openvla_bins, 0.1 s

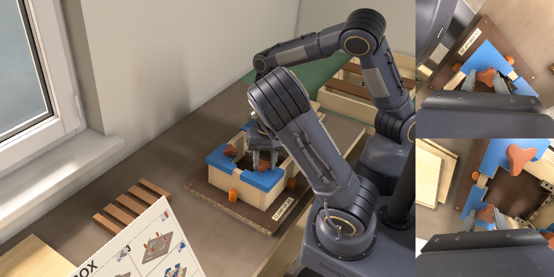R 180 -56 1357, 0 80 60, -10 60 -80, 39. L 165 77 1182, -1 80 60, -100 2 -4, 39. Base. Camera 908, 1 -80 -60

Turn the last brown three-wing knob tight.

128 128 128 128 130 129 55 128 128 128 128 128 128 56 128 128 128
